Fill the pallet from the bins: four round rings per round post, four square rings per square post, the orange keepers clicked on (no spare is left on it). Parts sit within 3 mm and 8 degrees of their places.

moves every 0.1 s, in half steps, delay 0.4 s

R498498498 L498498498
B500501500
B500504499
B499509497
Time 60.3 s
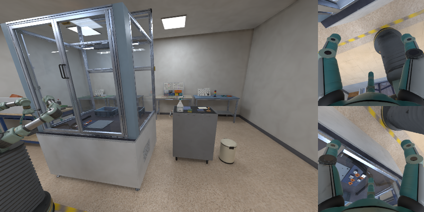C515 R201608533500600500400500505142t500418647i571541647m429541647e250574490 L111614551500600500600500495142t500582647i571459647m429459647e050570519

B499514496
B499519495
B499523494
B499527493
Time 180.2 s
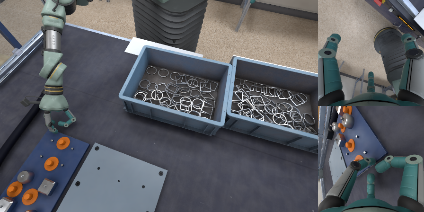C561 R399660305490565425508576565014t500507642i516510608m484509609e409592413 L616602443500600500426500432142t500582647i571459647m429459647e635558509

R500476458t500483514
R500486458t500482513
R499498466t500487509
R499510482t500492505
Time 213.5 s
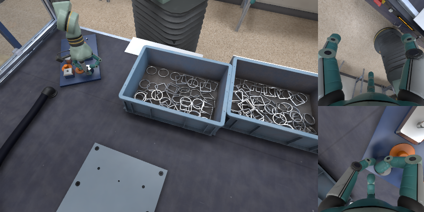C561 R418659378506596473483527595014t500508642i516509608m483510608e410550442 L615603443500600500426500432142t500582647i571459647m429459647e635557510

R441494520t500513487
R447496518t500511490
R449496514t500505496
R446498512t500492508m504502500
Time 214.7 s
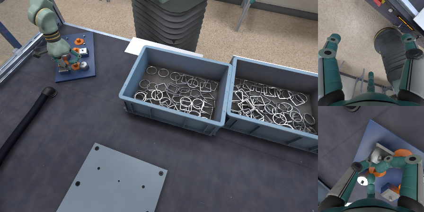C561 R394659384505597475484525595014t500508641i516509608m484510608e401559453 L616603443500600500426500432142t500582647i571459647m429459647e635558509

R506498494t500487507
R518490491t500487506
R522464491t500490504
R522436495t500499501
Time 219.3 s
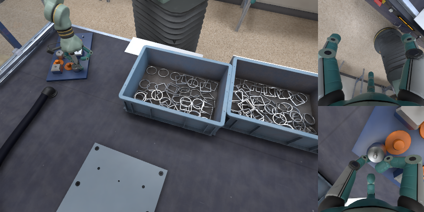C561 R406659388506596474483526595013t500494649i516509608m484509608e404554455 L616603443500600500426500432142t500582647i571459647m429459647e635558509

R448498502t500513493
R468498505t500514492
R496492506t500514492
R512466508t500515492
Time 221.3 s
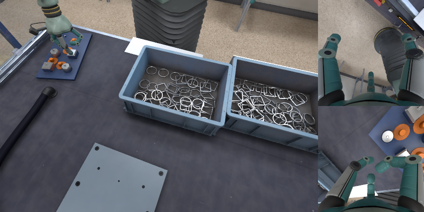C561 R405635388505597475483526595009t500500646i516509608m484509608e411543464 L615602443500600500426500432142t500582647i571459647m429459647e635558509

R500460504e498466500 L500460504e498464498
R500446504e502454500 L500446504e496452498
R500440504e502450500 L500440502e496448498
R500442502e502450498 L500444502e496448496
R500448502e500452496 L500450502e498452496
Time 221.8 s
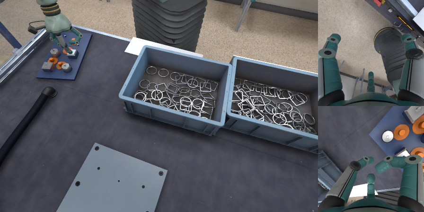C561 R405632388505597475483526595009t500500646i516509608m484509608e410540464 L615599443500600500426500432142t500582647i571459647m429459647e635554509

R500452502e500452496 L500452504e500454498
R502450502e500452496 L500450504e500454498
R500452504e500452496 L502452504e500454498
R500450504e500452498 L502450504e500452498
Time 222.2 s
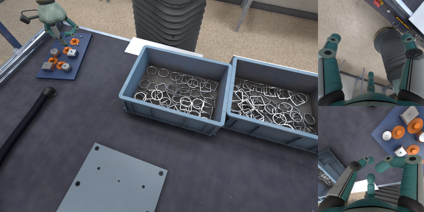C561 R405620388505597475483526595009t500500646i516509608m484509608e410530465 L615588443500600500426500432142t500582647i571459647m429459647e634544509

R500450504e500452496 L500452504e500454498
R500452502e500454496 L500452504e500454496
R500460502e498456494 L500462502e502460496
R500474502e496468492 L500474502e504472496
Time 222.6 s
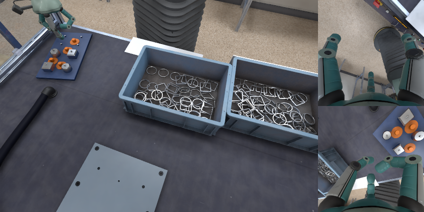C561 R405613388505597475483526595009t500500646i516509608m484509608e411521465 L616580443500600500426500432142t500582647i571459647m429459647e634535509

hold
hold
hold
hold
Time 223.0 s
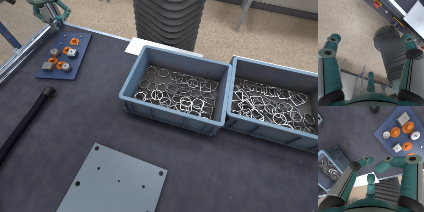C561 R405605388505597475483526595009t500500646i516509608m484509608e410513464 L615572443500600500427500432142t500582647i571459647m429459647e635528509

R500494504
hold
R512498500502496502500
R532506493504488504500
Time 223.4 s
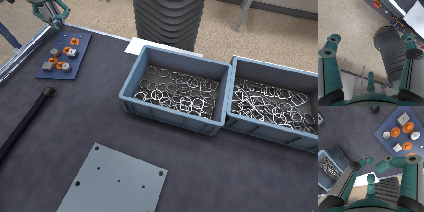C561 R405605388505597475483526595009t500500646i516509608m484509608e410513464 L615572443500600500426500432142t500582647i571459647m429459647e635528509

R559512482506478506500
R583520471510470508500
R597522466512464510500
R603526466514462511500
R603524466512460510500
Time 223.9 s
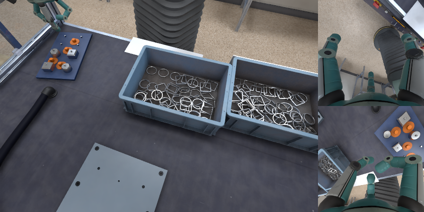C561 R410607387504597477476523594009t500500646i516509608m484509608e411512460 L615572443500600500426500432142t500582647i571459647m429459647e635528509

R603526468512460510500
R603524468512462510500
R605526468514462511500
R605524466514462511500
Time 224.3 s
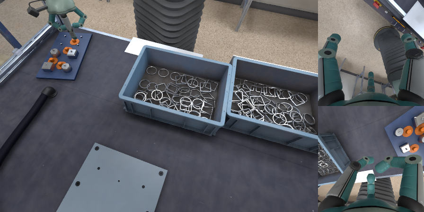C561 R426611380502599485456514589009t500500646i516509608m484509608e418510443 L615572443500600500426500432142t500582647i571459647m429459647e635528509

R605524464512460510500
R605524466512460508500
R603526466512462508500
R603526466512462508500
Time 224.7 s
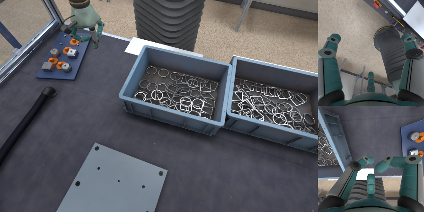C561 R445617374497600494434503575009t500500646i516509608m484509608e428511424 L615572443500600500426500432142t500582647i571459647m429459647e635527509

R603524466512462510500
R593530471512464508500
R575538479510470506500
R548546488506480504500
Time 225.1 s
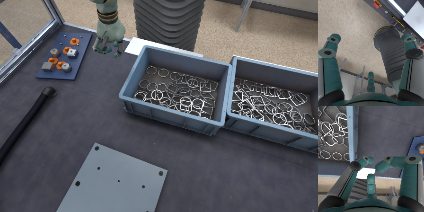C561 R467623366490599502416491554009t500500646i516509608m484509608e441517407 L615572443500600500426500432142t500582647i571459647m429459647e635527509

R526552495
R510552498
R502550502
R500536502 L500498504
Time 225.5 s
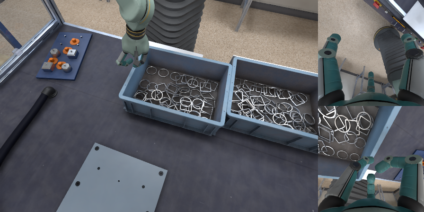C561 R481629361484599506408483536009t500500646i516509608m484509608e456523395 L616572443500600500426500432142t500582647i571459647m429459647e635527509

R498518504
R500502502
hold
hold
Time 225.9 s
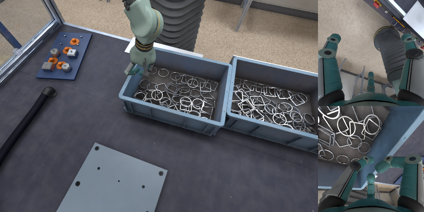C561 R483640361483598506408482534009t500500646i516509608m484509608e459529391 L615572443500600500426500432142t500582647i571459647m429459647e635527509

hold
R492498506
R484498507
R478496511
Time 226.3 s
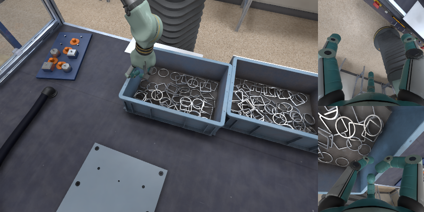C561 R483641360484598506408483534009t500500646i516509608m484509608e459530390 L615572443500600500426500432142t500582647i571459647m429459647e635527509

R475496513
R475496513
R473498515
R463496517
R449498524
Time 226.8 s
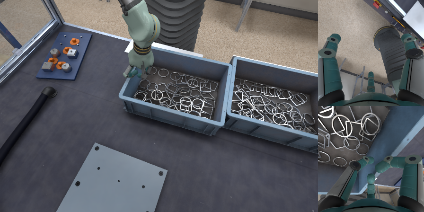C561 R480641361484598506408483534009t500500646i516509608m484509608e456529392 L615572443500600500426500432142t500582647i571459647m429459647e635527509

R437502532t500505498
R429506535
R420510539
R421510537t500517494
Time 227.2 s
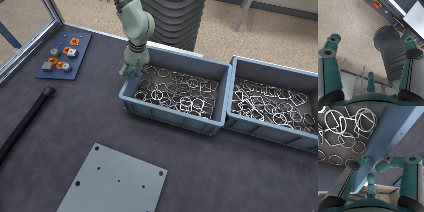C561 R476640363485599505407484534016t500489651i516509608m484509608e451528394 L616573443500600500427500432142t500582647i571459647m429459647e635527509

R423510537t500519492
R427510537t500521491
R427510537t500522490
R429508535t500522490
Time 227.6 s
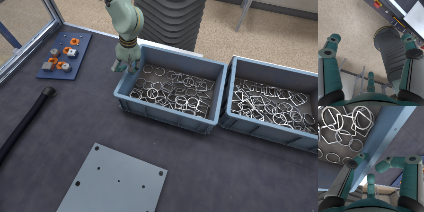C561 R467639367486599504407485534019t500485652i516509608m484509608e443526399 L616572443500600500426500432142t500582647i571459647m429459647e635527510

R429506535t500521490
R429504535t500521489
R431502535t500522487
R433500534
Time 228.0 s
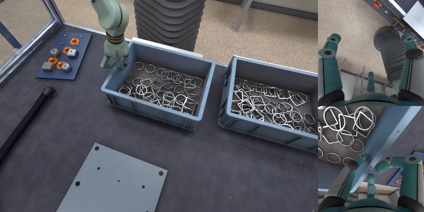C561 R456640372486599505407485534015t500491650i516509608m484509608e437524404 L616572443500600500426500432142t500582647i571459647m429459647e635527509

R433498532
R435496532
R439494532t500513490
R439492532
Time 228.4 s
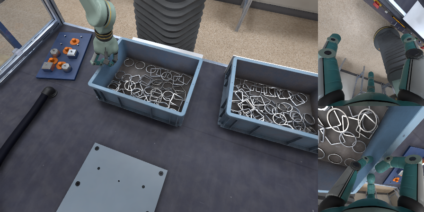C561 R443641378485599505407484534010t500502646i516509608m484509608e432523408 L615572443500600500426500432142t500582647i571459647m429459647e635527509

R439492532t500512491
R437492530t500510492
R439494530t500509493
R443494528t500508494
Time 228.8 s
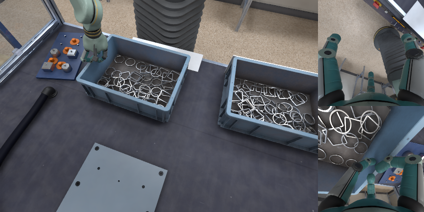C561 R433641383485599506407484534013t500507643i516509608m484509608e429521413 L615572443500600500426500432142t500582647i571459647m429459647e635527509

R469492517t500507495
R500486504t500506495
R516464497t500505496
R522440495500500500500t500504497
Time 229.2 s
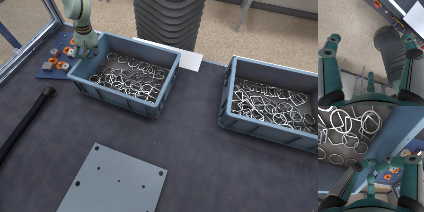C561 R423641387485599506407484534014t500507643i516509608m484509608e425520417 L616572443500600500426500432142t500582647i571459647m429459647e635527509

R536424489498500494500t500494504
R553424484494500488500t500490507
R569438477493500482500t500490507
R577454475493500480500t500494504
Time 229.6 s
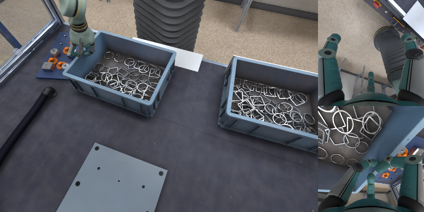C561 R423638387484599506408483534017t500511639i516509608m484509608e426517419 L615572443500600500426500432142t500582647i571459647m429459647e635527509

R569470477495500480500t500497501
R553478482495500486500
R528488491496500492500
hold
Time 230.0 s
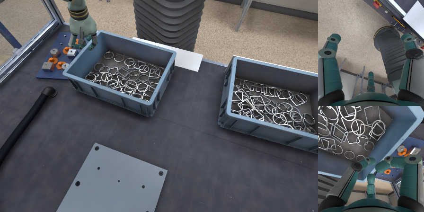C561 R434625384492600502407491535010t500502646i516509608m484509608e426512426 L616572443500600500426500432142t500582647i571459647m429459647e635527509

R502496504500500498500
hold
hold
hold
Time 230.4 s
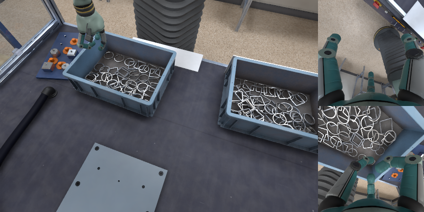C561 R443622380500600500406500535009t500500646i516509608m484509608e425512427 L615572443500600500426500432142t500582647i571459647m429459647e635527509

hold
Re496506498
Re476522505
Re458538510
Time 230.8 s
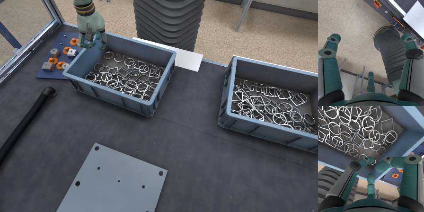C561 R443622380500600500406500535009t500500646i516509608m484509608e424512427 L615572443500600500426500432142t500582647i571459647m429459647e635527509

Re447548514
Re450552512
Re452556512
Re456560510
Re458562508
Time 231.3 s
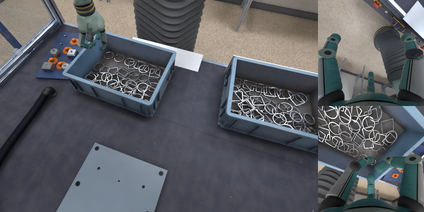C561 R443622380500600500406500535009t500500646i516509608m484509608e418518429 L616572443500600500426500432142t500582647i571459647m429459647e635527509

Re462562507
Re466562505
Re470564503
Re474564501
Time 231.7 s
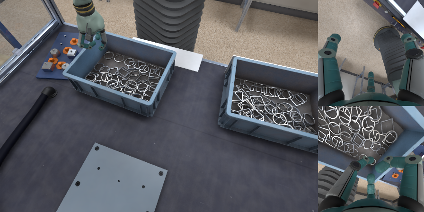C561 R443622380501600500406501535009t500500646i516509608m484509608e409528432 L615572443500600500426500432142t500582647i571459647m429459647e635528509

Re478562499
Re480562497
Re484560495
Re486560495
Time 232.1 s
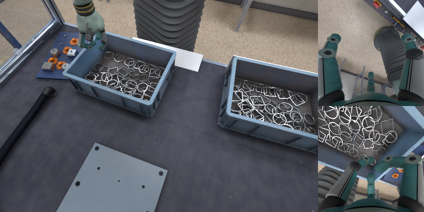C561 R443622380501600500406501535009t500500646i516509608m484509608e402540434 L615572443500600500426500432142t500582647i571459647m429459647e635528509

Re490558494
Re492558494
Re494552494
Re496548494
